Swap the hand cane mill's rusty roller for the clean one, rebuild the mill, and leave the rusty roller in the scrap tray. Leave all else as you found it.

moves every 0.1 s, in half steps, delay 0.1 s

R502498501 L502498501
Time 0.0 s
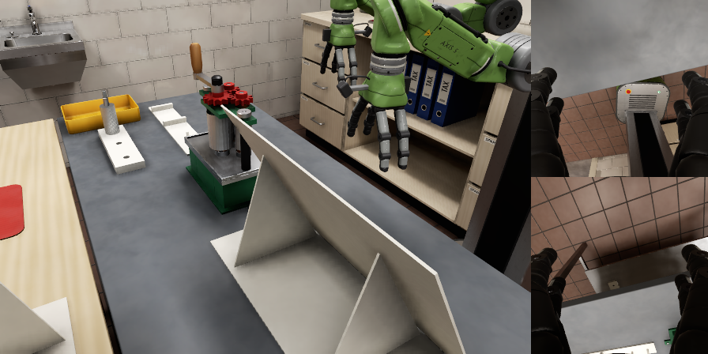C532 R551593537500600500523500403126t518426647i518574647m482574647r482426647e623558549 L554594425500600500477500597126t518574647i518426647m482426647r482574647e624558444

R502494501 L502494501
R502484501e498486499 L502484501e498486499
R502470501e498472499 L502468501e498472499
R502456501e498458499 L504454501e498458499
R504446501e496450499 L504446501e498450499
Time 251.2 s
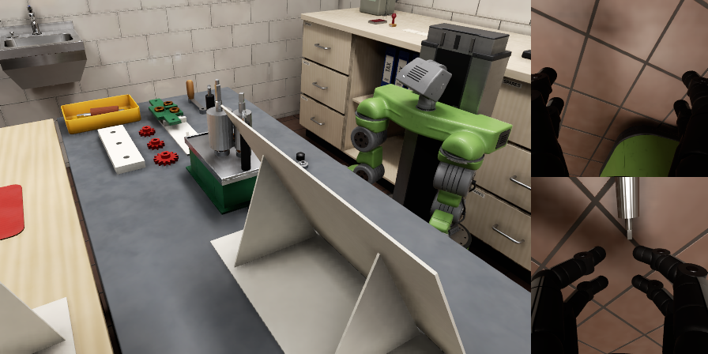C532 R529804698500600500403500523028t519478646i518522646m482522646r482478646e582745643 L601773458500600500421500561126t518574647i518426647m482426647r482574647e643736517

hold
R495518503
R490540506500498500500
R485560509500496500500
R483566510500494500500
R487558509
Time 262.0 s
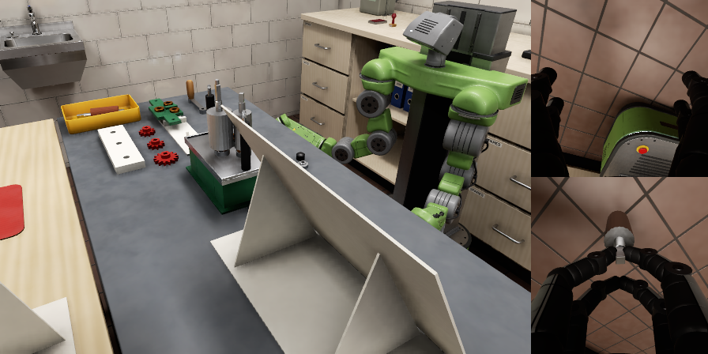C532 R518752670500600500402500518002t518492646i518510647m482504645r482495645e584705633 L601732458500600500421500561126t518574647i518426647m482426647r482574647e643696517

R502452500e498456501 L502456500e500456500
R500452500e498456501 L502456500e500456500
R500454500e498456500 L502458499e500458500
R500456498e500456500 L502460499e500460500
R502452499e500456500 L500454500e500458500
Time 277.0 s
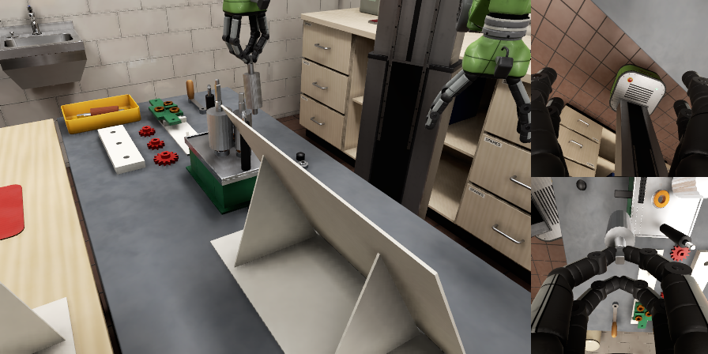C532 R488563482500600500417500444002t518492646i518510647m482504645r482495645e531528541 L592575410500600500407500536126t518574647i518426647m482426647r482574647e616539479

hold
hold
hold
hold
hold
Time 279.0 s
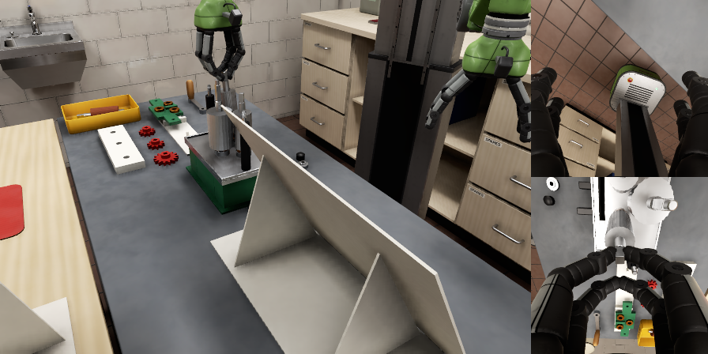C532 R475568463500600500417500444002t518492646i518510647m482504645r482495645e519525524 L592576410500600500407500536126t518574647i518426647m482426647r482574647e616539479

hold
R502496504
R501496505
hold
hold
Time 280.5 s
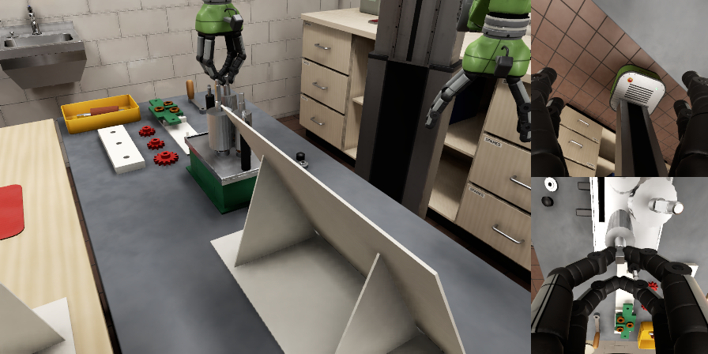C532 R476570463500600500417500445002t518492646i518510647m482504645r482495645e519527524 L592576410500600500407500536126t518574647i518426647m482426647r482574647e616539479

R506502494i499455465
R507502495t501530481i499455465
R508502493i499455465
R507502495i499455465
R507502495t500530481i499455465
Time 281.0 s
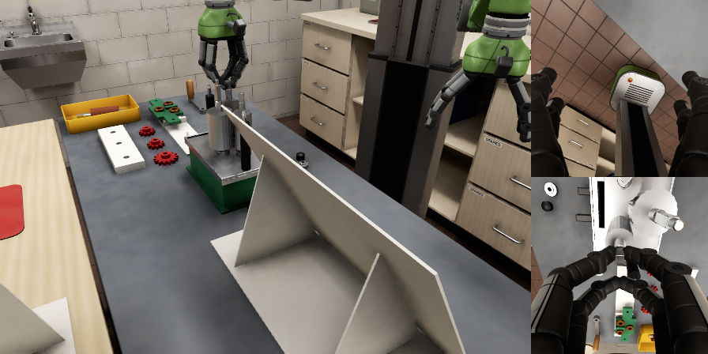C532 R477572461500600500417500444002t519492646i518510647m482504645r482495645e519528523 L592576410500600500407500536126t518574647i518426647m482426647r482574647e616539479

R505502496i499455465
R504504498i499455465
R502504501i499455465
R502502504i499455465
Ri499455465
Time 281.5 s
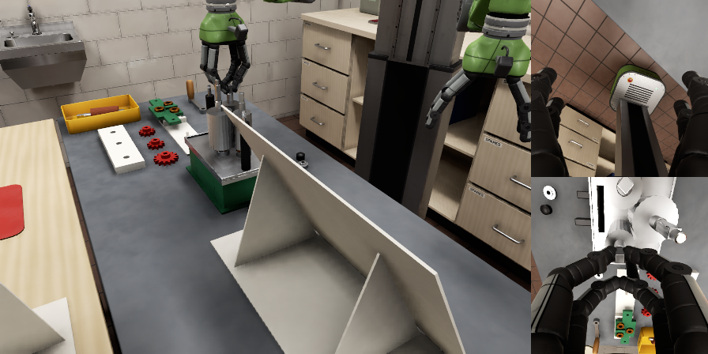C532 R478574459500600500417500445002t519492646i518510647m482504645r482495645e520529522 L592576410500600500407500536126t518574647i518426647m482426647r482574647e616539479

Ri499455465
R501500503i499455465
R501502503500502500500t500526484i499460471m500466475r500534475
Rt500512495i499481491m500484492r500516492
R501502503t500499500i500500501m500500501r500500501
Rt500499500i500501500m500501500r500499500
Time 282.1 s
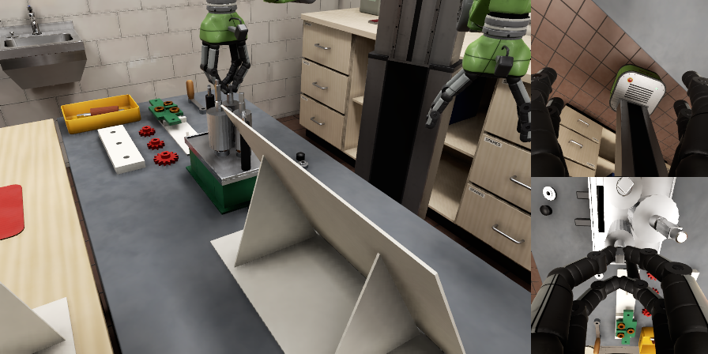C532 R478574459500600500416500445003t519491647i518511647m482505645r482494645e520529522 L592576410500600500407500536126t518574647i518426647m482426647r482574647e616539478

Rt500498500i500501500m500501500r500499500
Rt500498500i500501499m500501499r500499499
Rt500496499i500503499m500504499r500496499
Rt500492499i500508499m500510500r500491500
Rt500494500m500510501r500491501
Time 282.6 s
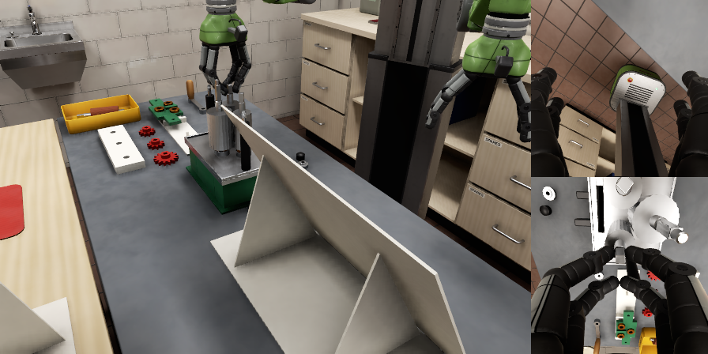C532 R478574459500600500416500445011t519487646i518514647m482508645r482491645e520529522 L592576410500600500407500536126t518574647i518426647m482426647r482574647e616539478

Ri500504500m500508501r500493501
Rr500496501
Ri500499500
Rt499500500m500501500
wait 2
R501476503t500496500i500504500m500505500r500495500
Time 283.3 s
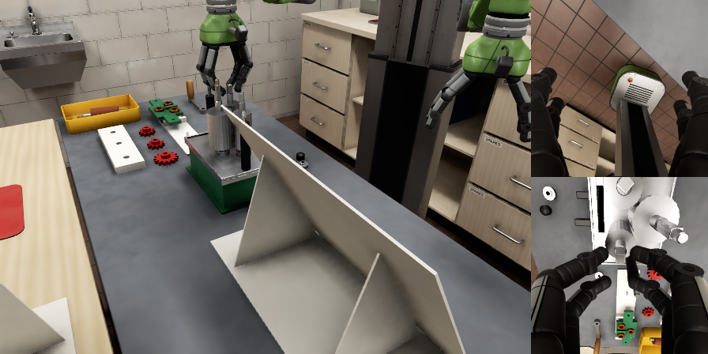C532 R478574459500600500416500445021t518482647i518519646m482518646r482482647e520529522 L592576410500600500407500536126t518574647i518426647m482426647r482574647e616539478

R501454503t500490500i500510500m500511500r500489500
R497446510t500485500i500515500m500515500r500485500
R490458522t500483500i500518500m500518500r500482500
R473484542t500482500i500518500m500519500r500481500
R458510561t500482500i500519500m500519500r500481500
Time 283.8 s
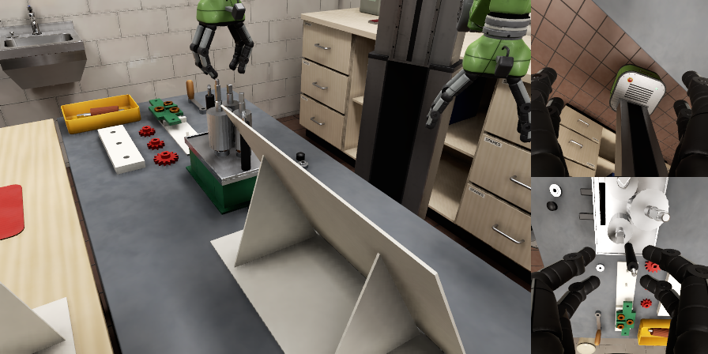C532 R476564462499600499416499445054t518465647i518535647m482534646r482466647e519524523 L592576410500600500407500536126t518574647i518426647m482426647r482574647e616539478

R448532574501502498500t500482500i500518500m500519500r500481500e485518538
R445540579i500513500e488520541
R444542581502502501500e488524541
R446544582e489524540
R447544580500502500500
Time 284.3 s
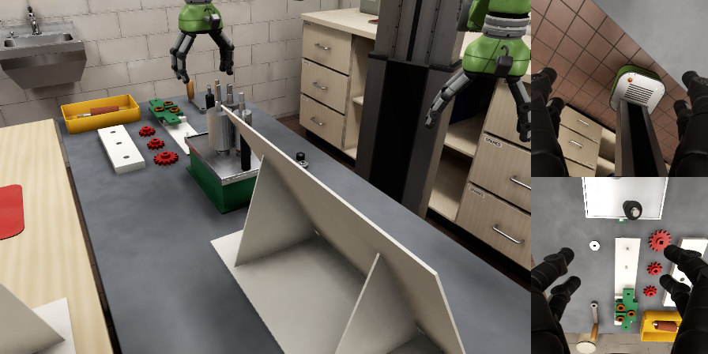C532 R462574482500600500416500446095t518444647i518555647m482556647r482445647e516529533 L592576410500600500407500536126t518574647i518426647m482426647r482574647e616539478

R447542580
R444542581502502501500
R444544581502502501500
R447544580499502502500
R447542580499502502500
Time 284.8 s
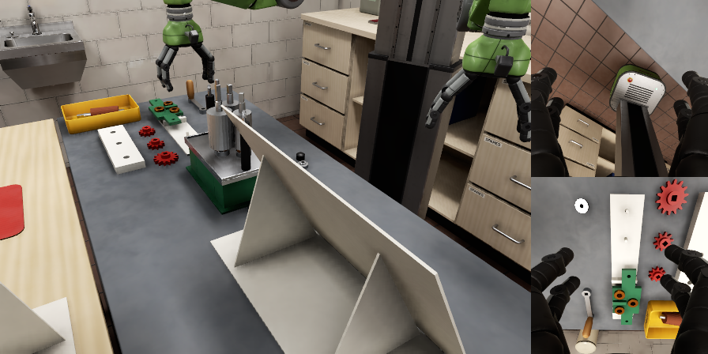C532 R447586503501600500415501448095t518444647i518556647m482556647r482444647e512535543 L592576410500600500407500536126t518574647i518426647m482426647r482574647e616539478

R447542580
R445542579502502501500
R447542580
R447542580501502503500
R448542578499502502500e467498525
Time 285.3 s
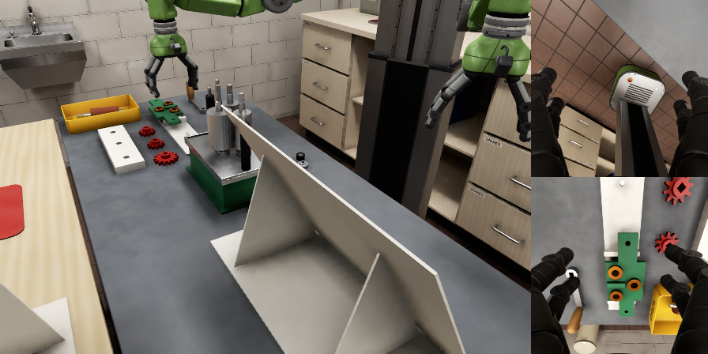C532 R431599526501600500414501449096t518444647i518556647m482556647r482444647e503539551 L592576410500600500407500536126t518574647i518426647m482426647r482574647e616539478

R450540575499504502500
R458532561
R470522545
R486510524
R498502508
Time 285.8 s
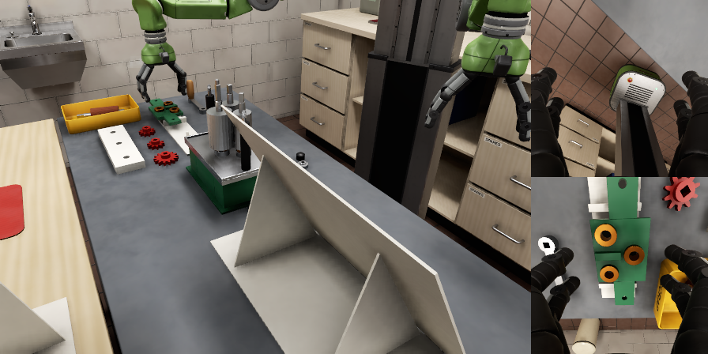C532 R421606540501600499413500451096t518444647i518556647m482556647r482444647e496538556 L592575410500600500407500536126t518574647i518426647m482426647r482574647e616539478

hold
hold
hold
hold
R501498498
hold
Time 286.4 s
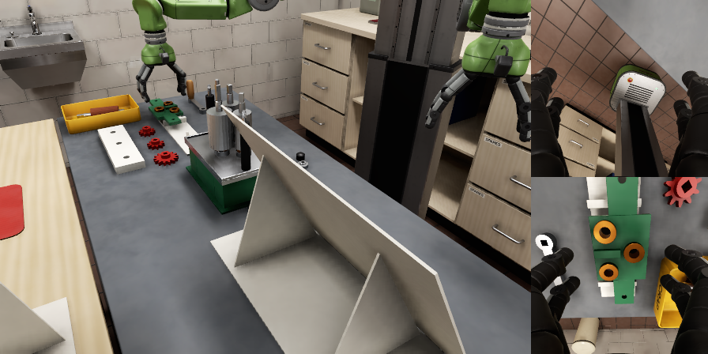C532 R421606540500600500413500450096t518444647i518556647m482556647r482444647e496538556 L592576410500600500407500536126t518574647i518426647m482426647r482574647e616539478

R503496499
hold
hold
R503516499t500503500i500498500m500497500r500502500
R502536501502498501500t500505500i500496500m500495500r500503500
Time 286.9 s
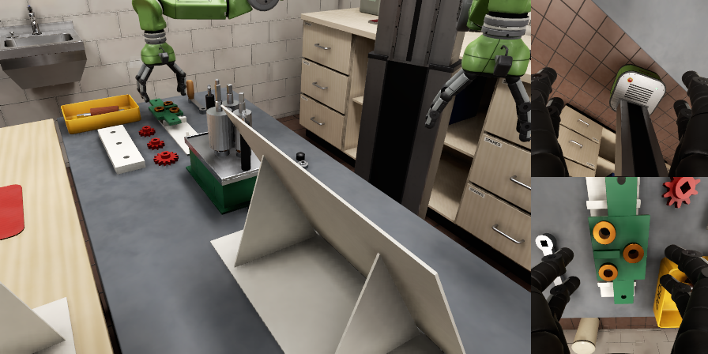C532 R421606539500600500413500450095t518444647i518556647m482556647r482444647e496538556 L592575410500600500407500536126t518574647i518426647m482426647r482574647e616539478

R502544501t500513500i500484501m500483501r500516501
R502544501t500499500i500499500m500498500r500501500
R502540501t500507500i500487500m500488500r500512500
R504534500t500494499i500507499m500507499r500494499
R502518501
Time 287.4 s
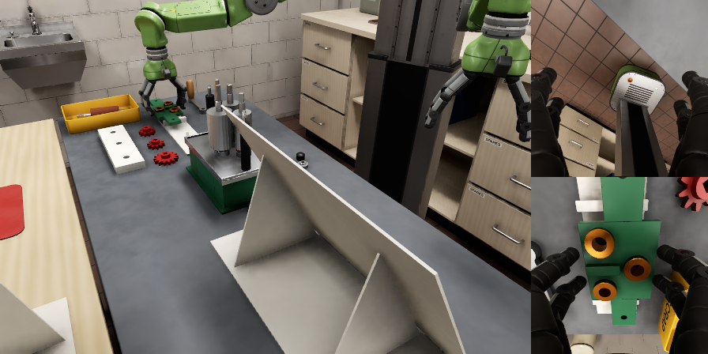C532 R420618539500600500414500450078t518452647i518546647m482546647r482453647e495540556 L592576410500600500407500536126t518574647i518426647m482426647r482574647e616539478

Ri500508499m500508499r500493499
Rt500498500m500505500r500497500
Ri500501500m500502500r500499500
Rt500507500i500496500m500496500r500503500
Rt500508500i500494500m500494500r500504500
Rt500505500m500494500r500505500
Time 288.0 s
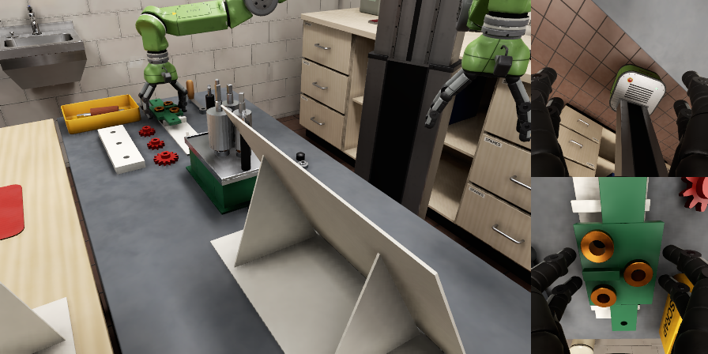C532 R421620539500600500414500450089t518448646i518553646m482553646r482447647e495541555 L592575410500600500407500536126t518574647i518426647m482426647r482574647e616539478

Ri500494500m500494500r500505500
Rt500495500i500494500m500494500r500505500
Ri500494500m500494500r500505500
Rt500498500i500499500m500499500r500501500
Rt500515499i500480498m500480498r500520498
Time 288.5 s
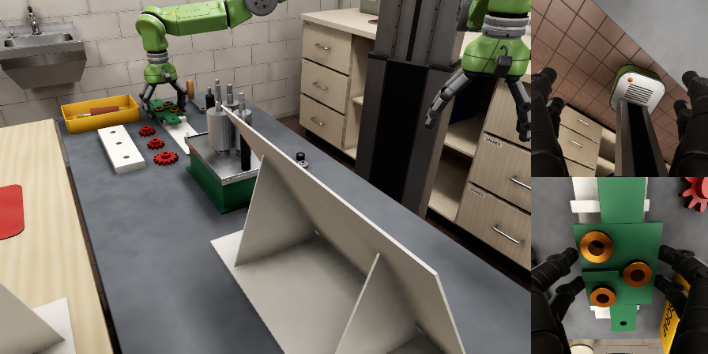C532 R420620539500600500414500450081t518449646i518546646m482546646r482453647e495541555 L592576410500600500407500536126t518574647i518426647m482426647r482574647e616539478

Rt500530497i500461492m500461492r500540492
Rt500537492i500448483m500448483r500553483
hold
hold
Rm500449483
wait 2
R504486500
R505474499
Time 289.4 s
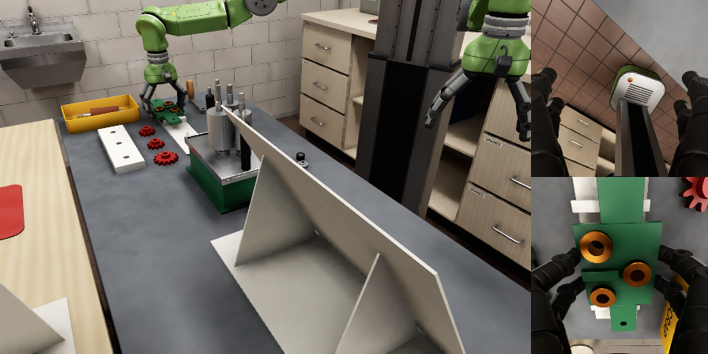C532 R421620539500600500414500450073t518455646i518544646m482544646r482455646e495541556 L592576410500600500407500536126t518574647i518426647m482426647r482574647e616539478

R511452481
R524436463
R538426446
R546426432
R549428427
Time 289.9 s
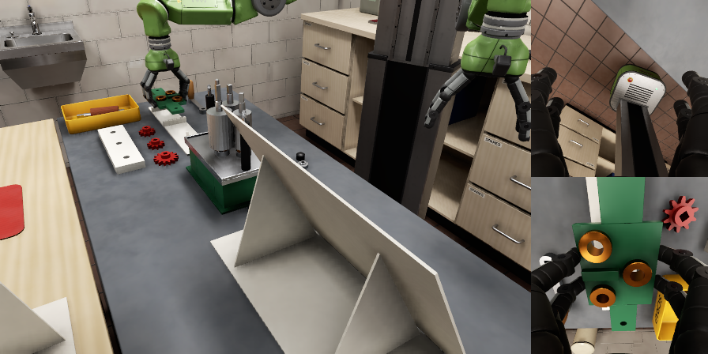C532 R426607531499600500414499450073t518455646i518544646m482544646r482455646e500541554 L591575410500600500407500536126t518574647i518426647m482426647r482574647e616539478

R547430426
R547432426
R547432426
R549432427
R549430427
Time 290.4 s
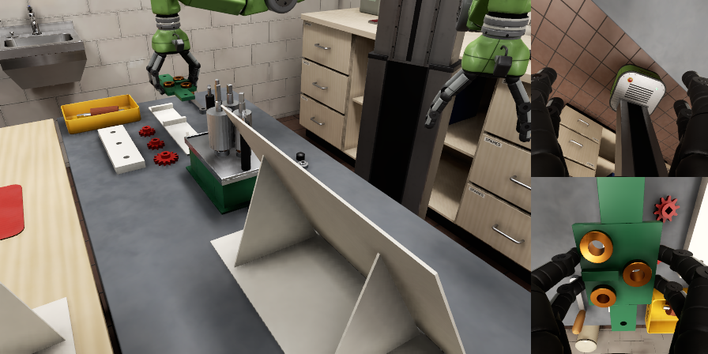C532 R440588509499600500414499450073t518455646i518544646m482544646r482455646e508537545 L592576410500600500407500536126t518574647i518426647m482426647r482574647e616539478

R549430427
R550430425498502499500
R548430424
R547432426
R549436427
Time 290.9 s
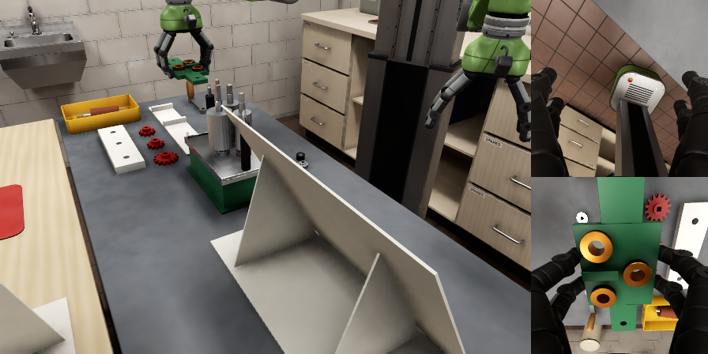C532 R451573491499600500413499451073t518455646i518544646m482544646r482455646e510531538 L592576410500600500407500536126t518574647i518426647m482426647r482574647e616539479

R552442426
R553450420
R556462415
R559478414e513468450 Le499502497
R559488414e511474449
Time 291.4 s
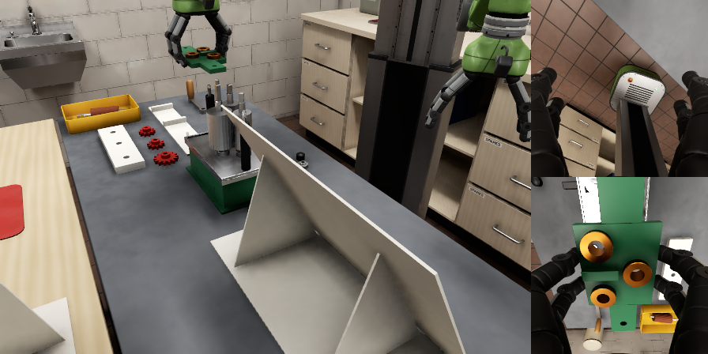C532 R464561470500600500413500451073t518455646i518544646m482544646r482455646e513523527 L592576410500600500407500536126t518574647i518426647m482426647r482574647e616539479

R559494414e513484445
R557496417e513488445
R547496430
R532496452
R517496478
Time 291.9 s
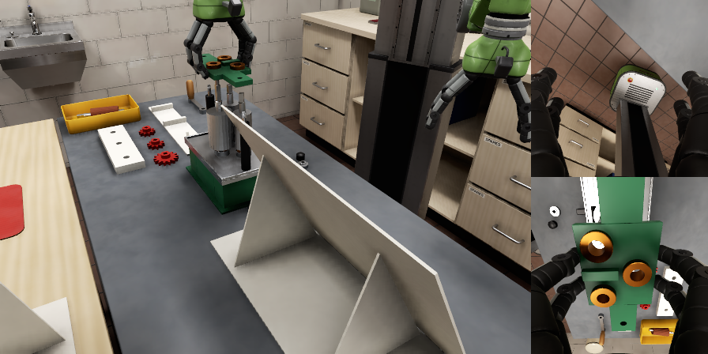C532 R478561448500600501413500451073t518455646i518544646m482544646r482455646e517518514 L592576410500600500407500536126t518574647i518426647m482426647r482574647e616539478

R506496497
hold
hold
hold
hold
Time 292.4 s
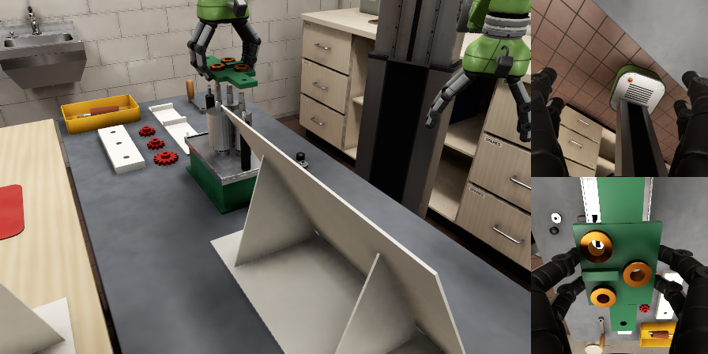C532 R480561446500600500413500451073t518455646i518544646m482544646r482455646e517518512 L592576410500600500407500536126t518574647i518426647m482426647r482574647e616539478

R500496504
hold
R500496504
hold
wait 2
R500502504
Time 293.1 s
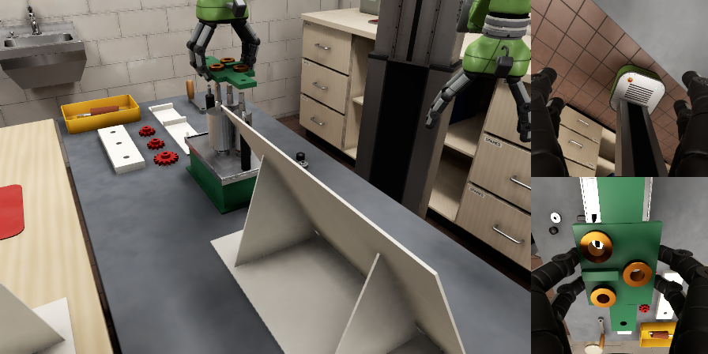C532 R479561447500600500413500451073t518455646i518544646m482544646r482455646e517518512 L592576410500600500407500536126t518574647i518426647m482426647r482574647e616539478

R500510504501502498500
R500516504
R501512503500500500500
R501506503
R502498504
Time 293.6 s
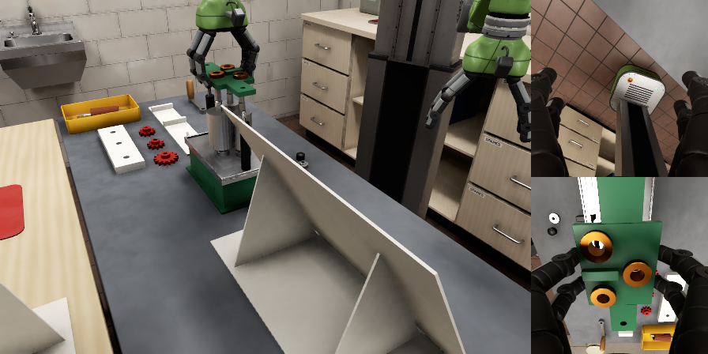C532 R479565447500600501413501451073t518455646i518544646m482544646r482455646e517520512 L592576410500600500407500536126t518574647i518426647m482426647r482574647e616539478

hold
hold
hold
hold
R501498503
R501504503
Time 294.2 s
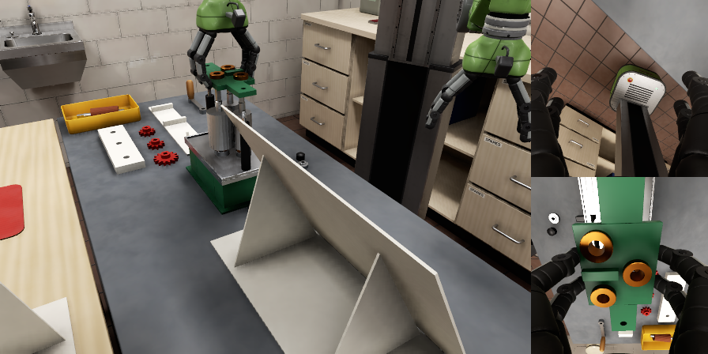C532 R479565447500600500413500451073t518455646i518544646m482544646r482455646e517520512 L592576410500600500407500536126t518574647i518426647m482426647r482574647e616539478

R501506503
R501508505
R501508505
R502508504
R501506503
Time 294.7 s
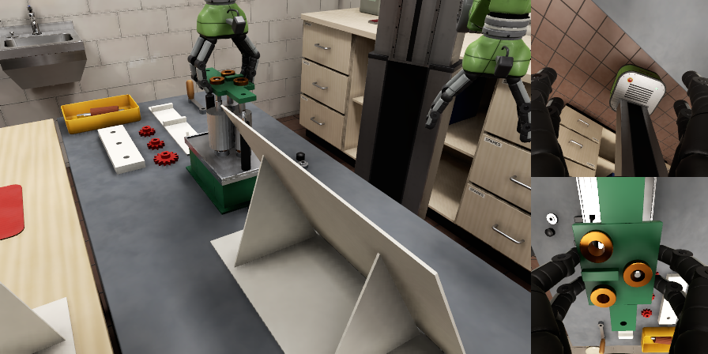C532 R479568447500600500413500451073t518455646i518544646m482544646r482455646e517522512 L592576410500600500407500536126t518574647i518426647m482426647r482574647e616539478

R501506503
R500506504
R502508504
R502508504
R502508504
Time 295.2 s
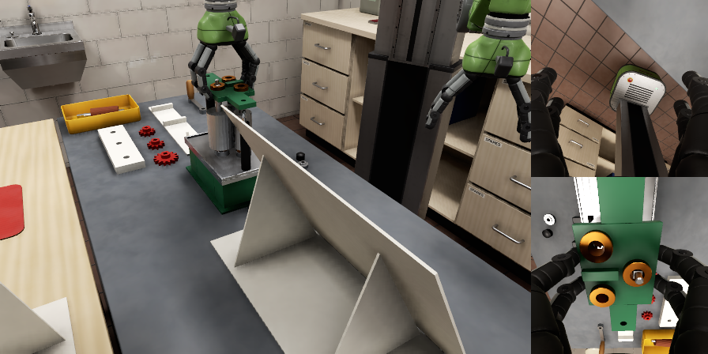C532 R479571447500600500413500451073t518455646i518544646m482544646r482455646e517524512 L592576410500600500407500536126t518574647i518426647m482426647r482574647e616539478

R501506503
R501506503
R500506504
R500506504
R501506503
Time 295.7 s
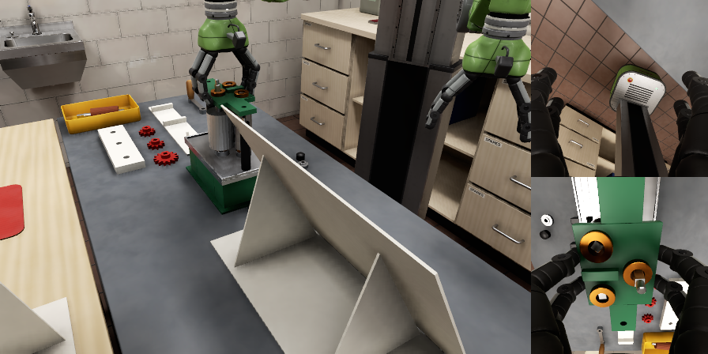C532 R479575447500600500413500451073t518455646i518544646m482544646r482455646e517526513 L592576410500600500407500536126t518574647i518426647m482426647r482574647e616539478

R501506503
R502508504
R502508504
R502508504
R500506504
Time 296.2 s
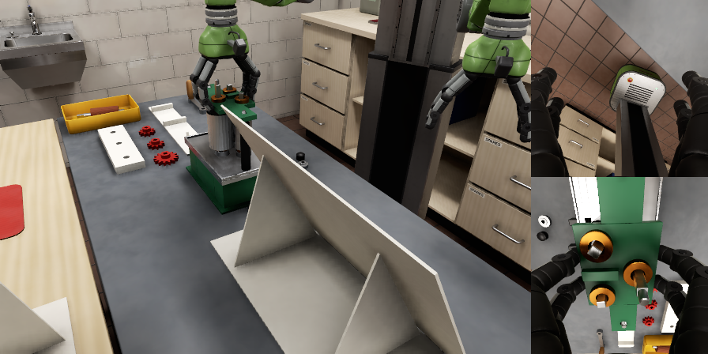C532 R479578447500600500413500451073t518455646i518544646m482544646r482455646e518527513 L592576410500600500407500536126t518574647i518426647m482426647r482574647e616539478

R500506504
R501506503
R501504503
hold
hold
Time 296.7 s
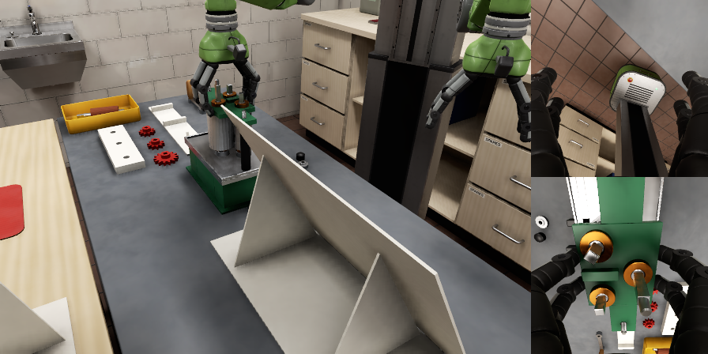C532 R479580447500600500413500451073t518455646i518544646m482544646r482455646e518529513 L592576410500600500407500536126t518574647i518426647m482426647r482574647e616539478

hold
R501496503
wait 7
Rt500533493i500451484m500451484r500550485
R501500503t500516498i500475496m500475496r500525496
R501502503t500499500i500500501m500500501r500500501
R502504504i500501500m500501500r500499500
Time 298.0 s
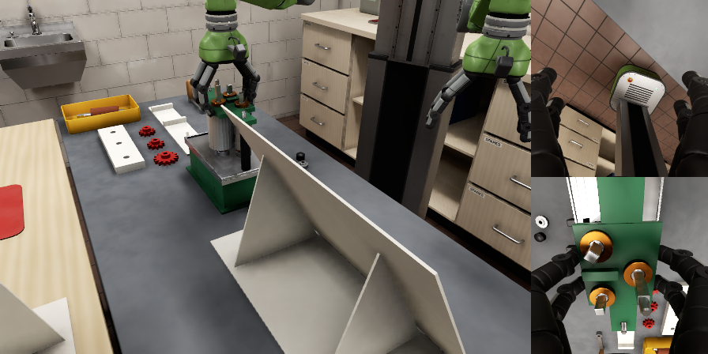C532 R479580447500600500413500451073t518455646i518544646m482544646r482455646e518529513 L592576410500600500407500536126t518574647i518426647m482426647r482574647e616539478

Rt500499500i500502500m500502500r500499500
Rt500499500i500501500m500501500r500499500
Rt500497500i500502500m500502500r500498500
Rt500493500i500507500m500507500r500493500
Rt500495500r500494500
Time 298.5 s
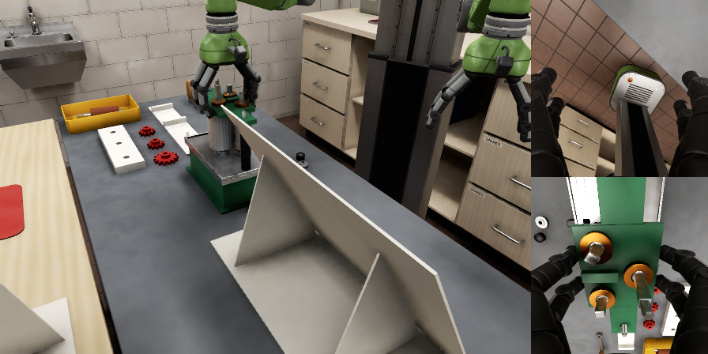C532 R479580447500600500413500451080t518451646i518547646m482547646r482452647e518529513 L592576410500600500407500536126t518574647i518426647m482426647r482574647e616539478

Ri500505500m500505500r500497500
Rm500501500
hold
hold
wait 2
R501488503
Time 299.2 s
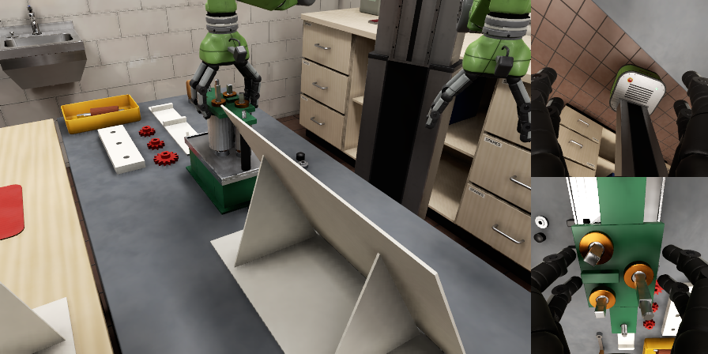C532 R479580447500600500413500451091t518447646i518553647m482553646r482447647e518529513 L592576410500600500407500536126t518574647i518426647m482426647r482574647e616539478

R500472504
R501464503
R501464503
R501474503
R501486503
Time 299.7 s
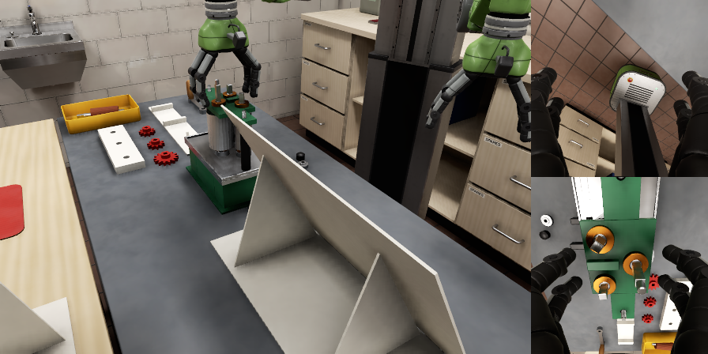C532 R479573447500600500413500451091t518447646i518553647m482553646r482447647e517526512 L592576410500600500407500536126t518574647i518426647m482426647r482574647e616539478

hold
hold
R501498503t500502500i500499500m500499500
R501484503t500507500i500494500m500494500r500506500
R500466504t500513500i500488500m500488500r500511500
R502456504i500488500m500488500r500512500
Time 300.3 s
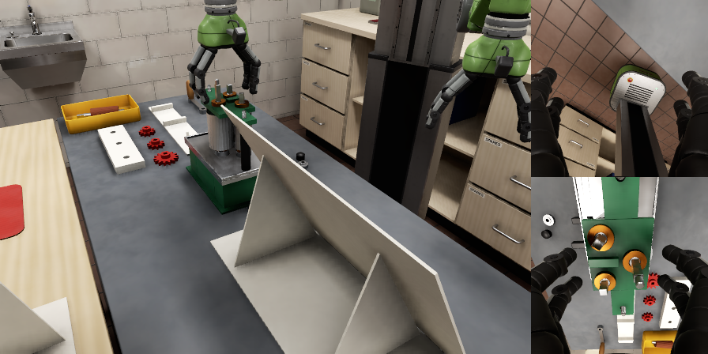C532 R479571447500600500413500451084t518451646i518550647m482550646r482450647e517523512 L592576410500600500407500536126t518574647i518426647m482426647r482574647e616539478

R502456504500498500500i500488500m500488500r500512500
R501462503500490500500t500503500i500488500m500488500r500512500
R499470502500476500500t500503500i500488500m500488500r500512500
R501480503500456500500t500507500i500495500m500495500r500505500
R501488503500438500500t500511500i500495500m500495500r500505500
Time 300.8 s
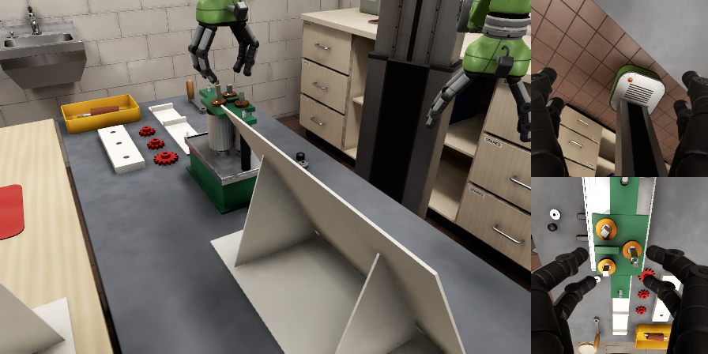C532 R479562447500600500417500444058t518460646i518534647m482534647r482466647e517519511 L592576410500600500407500536126t518574647i518426647m482426647r482574647e616539478

R500492504500428500500t500504500i500493499m500493499r500507499
R500492504500426500500t500514497i500476493m500476493r500524493e499476502 Le499502497
R501490503500426500500t500503500i500499500m500499500r500501500
R502492504500426500500t500511498i500490497m500490497r500511497
R506494506500426500500t500496502i500512503m500512503r500489503
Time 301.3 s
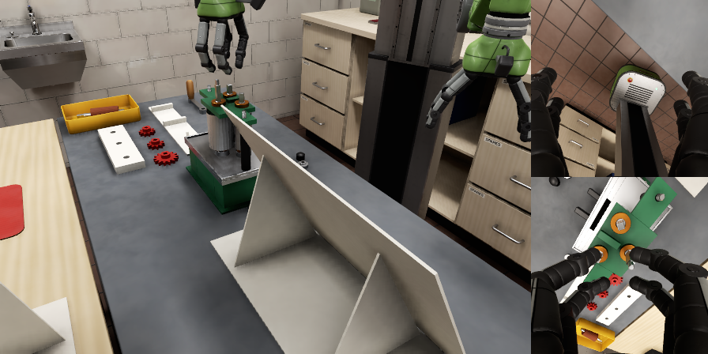C532 R479559447500600500466500406026t518475645i518517643m482517643r482483643e517513512 L592575410500600500407500536126t518574647i518426647m482426647r482574647e616539478

R509494508500426500500i500508502m500508502
R513494510500426500500
R516498512500426500500
R521498512500426500500
R524500514500424500500e511508509
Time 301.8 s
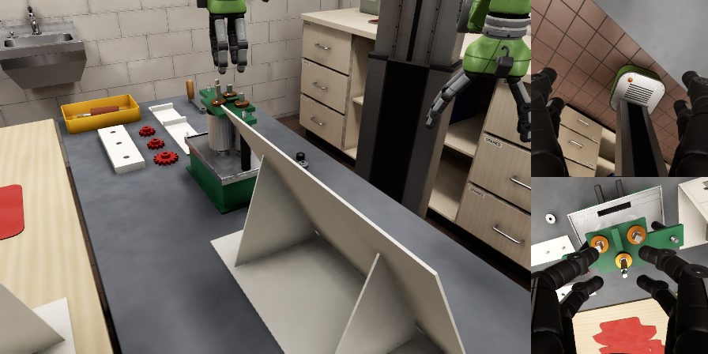C532 R482558448500600500540500408041t518471647i518528647m482528647r482472646e520510515 L592576410500600500407500536126t518574647i518426647m482426647r482574647e616539478

R524498514500424500500e511510509
R522498515501426498500e511508509
R522498515501426498500e511504509
R522500515500426500500
R523498516500426500500
